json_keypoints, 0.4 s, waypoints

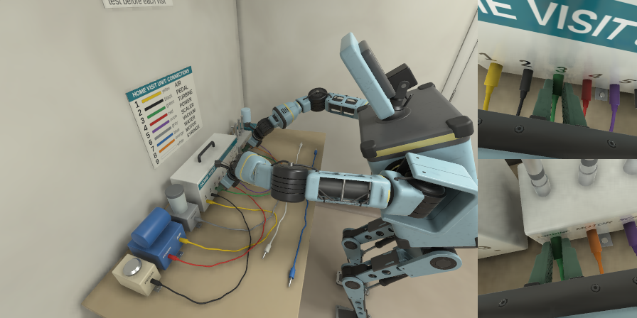R 737 -204 48, 62 -1 -78, 0 -100 1, 14. L 730 149 52, 63 -2 -78, -4 -100 -1, 15. Base. Camera 305 816 729, 35 -75 -56, -93 -37 -9
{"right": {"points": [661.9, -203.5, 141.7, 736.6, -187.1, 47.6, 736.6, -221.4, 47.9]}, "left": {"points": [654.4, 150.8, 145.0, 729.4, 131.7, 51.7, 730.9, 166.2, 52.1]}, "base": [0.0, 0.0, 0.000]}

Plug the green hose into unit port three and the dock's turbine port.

{"right": {"points": [663.3, -205.4, 141.2, 738.5, -196.2, 47.6, 738.5, -216.2, 47.8]}, "left": {"points": [656.2, 149.8, 145.5, 732.1, 138.0, 52.7, 732.9, 158.0, 53.0]}, "base": [0.3, -0.1, 0.000]}
